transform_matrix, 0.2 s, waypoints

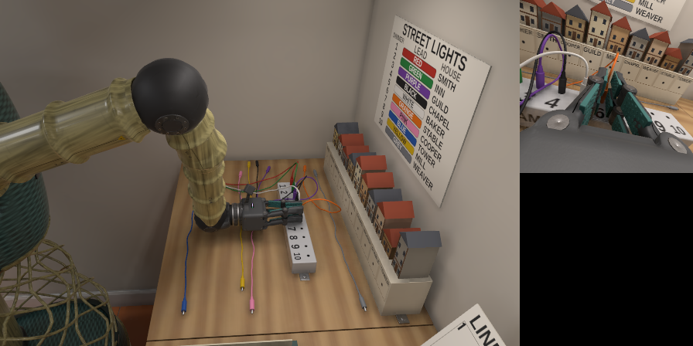R 830 -231 72, 97 -25 2, -25 -97 -1, 9. Base. Camera 483 -939 718, 27 79 -55, 95 -32 1
matrix: -0.017 -0.247 0.969 0.830 -0.002 -0.969 -0.247 -0.231 1.000 -0.006 0.016 0.072; gripper: 0.009
base: 0.000 0.000 0.000

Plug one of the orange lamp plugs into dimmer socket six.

matrix: -0.001 -0.247 0.969 0.831 -0.005 -0.969 -0.247 -0.232 1.000 -0.005 0.000 0.066; gripper: 0.000
